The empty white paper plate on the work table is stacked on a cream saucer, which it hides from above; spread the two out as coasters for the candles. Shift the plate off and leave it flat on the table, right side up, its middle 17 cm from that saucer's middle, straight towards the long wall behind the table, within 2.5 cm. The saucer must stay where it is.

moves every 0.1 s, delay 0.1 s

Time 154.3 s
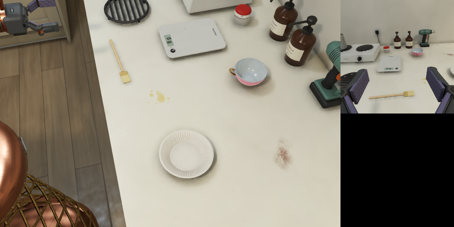C556 R422654437596507527527501404096e348595402

hold
R504502496498500501500
R510504491494500504500
R517507485489500506500
R523509480486500508500
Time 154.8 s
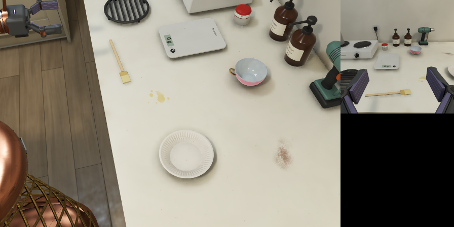C556 R426656433595514526527494404096e351592400

R526512478485501510500
R527513476484501510489e532483486
R527514475483501511500
R528515475483501511477
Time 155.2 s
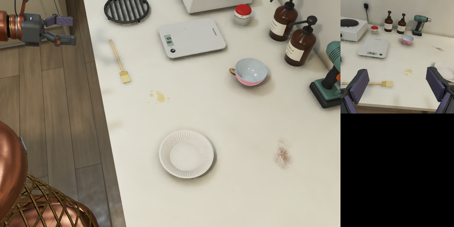C556 R437662423592533520529476407091e363586394

R528516475483500510500
R528517474483500510478
R528517474484501511500
R529518474484501511484
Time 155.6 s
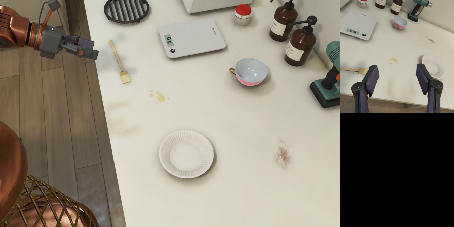C556 R449669412586550509533458415062e376583391

R529520473483500511500
R530521472483500510480
R530523472484500510500e547504499
R531523472484500510483e551506498
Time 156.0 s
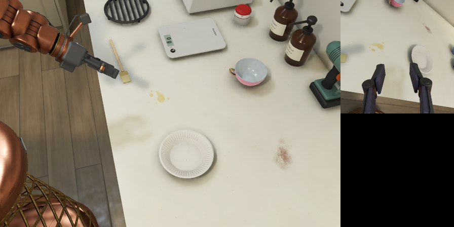C556 R462678401577563494540444427039e393584390

R531525472483500510500e552510498
R531527472483500510480e553514499
R531529471483500510500e553518499
R532530471484500509500e552523499
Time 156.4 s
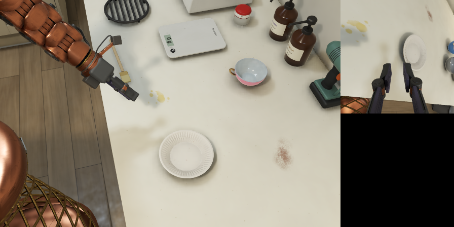C556 R476690388567571477549435442016e416589389

R530531474485500509500
R525530476486500508500
R520525482489500506500
R514518488492500503500
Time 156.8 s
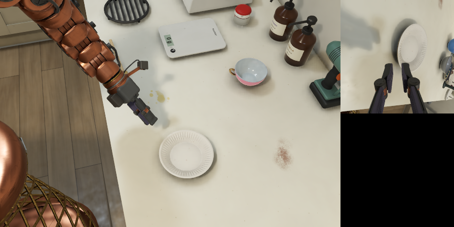C556 R487702378558573462557431455016e435600389

R507511494495499502500
R503504499
hold
hold
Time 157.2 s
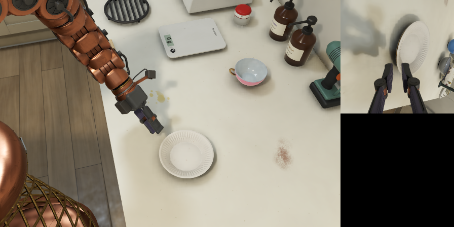C556 R489705376556572460559431459016e438603390

hold
hold
R503506498496501494500
R506512496492501488500
R508516495490500485500
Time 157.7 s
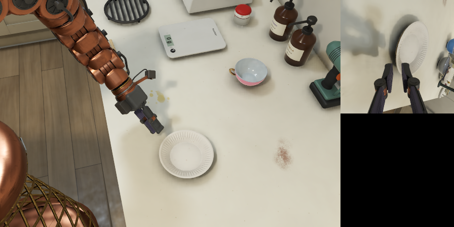C556 R490707376560567457555426461016e436609397

R509514494490500485500
R508511494492500488500
R507506496495499492500
R504503497
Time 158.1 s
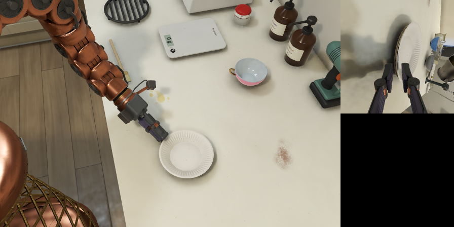C556 R493712373571549449540413471016e434624407

R502501499
hold
hold
R500500500500500500484
hold
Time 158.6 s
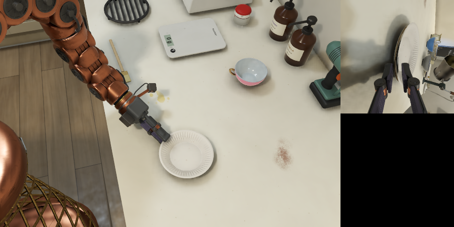C556 R494713373572547449539412473016e434625407

hold
hold
hold
hold
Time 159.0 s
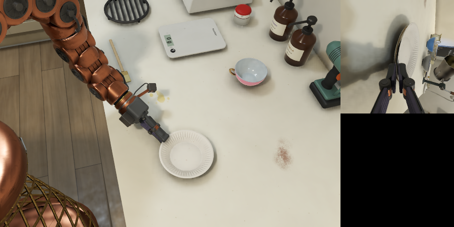C556 R494713373572547449539412473003e434625407

R500499500499500499500
R500498500495500493500
R499497500491500487500
R499495501489500485500
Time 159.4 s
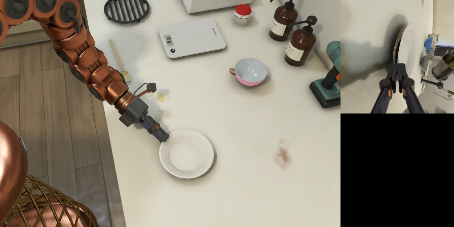C556 R494712373575540447533408477002e431631411

R499493500489500485500
R499488499492500489500
R499484499496500493500
R500483500
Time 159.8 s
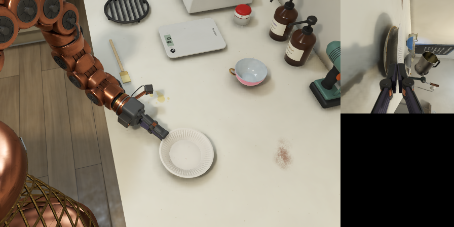C556 R494708373580519443516402489001e428638416

R500488500
R500494499
hold
R500500500e504499498
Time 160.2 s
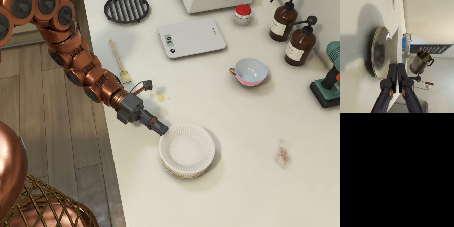C556 R494703373580517443514402490001e427636416

hold
hold
R511501503
R524498506
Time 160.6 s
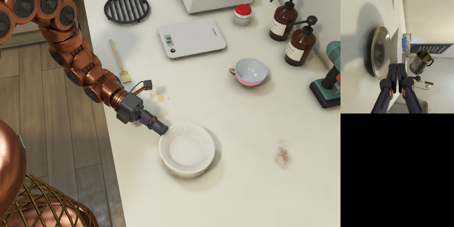C556 R494704373580517443514402490001e429635416

R535499509
R541499511
R547500512
R549501514
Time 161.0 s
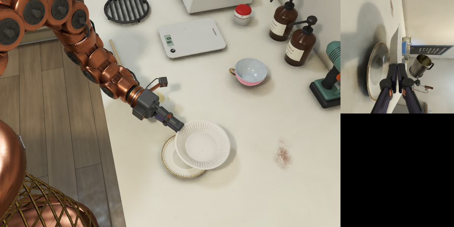C556 R510703377580517442514402490001e441637413

R549504514501498501500
R547509513501498502500
R538516510504498505500
R526522507507498508500
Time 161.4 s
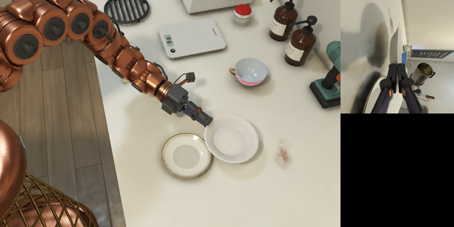C556 R530706382579520442516402489001e453642410

R513519503507498510500
R505513502507499510500
R501507501506500507500
R500505500504500505500
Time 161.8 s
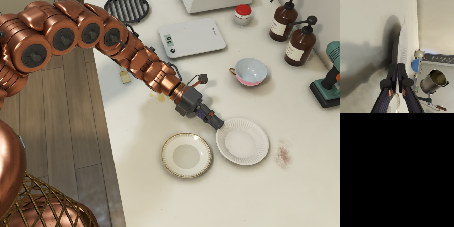C556 R535713384576535446528406480002e457640406

hold
R500501499
hold
hold
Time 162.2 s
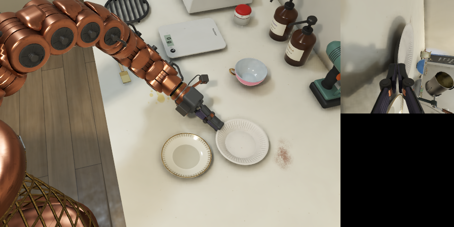C556 R535714384575539447531408478002e458639406

R500500500500500501510
R500500500500500501507
hold
hold
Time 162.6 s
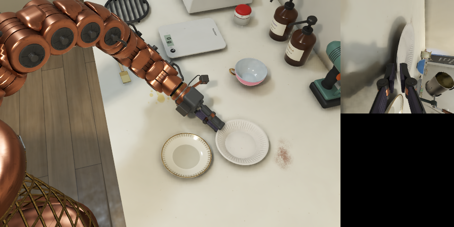C556 R535714384575539447532408478013e458639406

R499499501501500500500
R495496504502500502500
R490490507504500505507
R486479509507500510500
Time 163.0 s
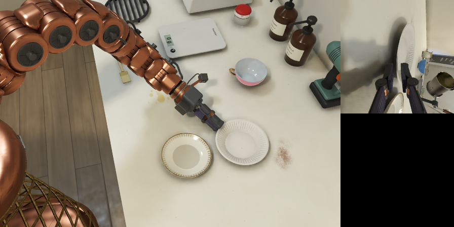C556 R533713385574543448535410475013e457635406

R483469511509500514531
R484461510510500516500
R488454508511500516539
R494457504510500514500
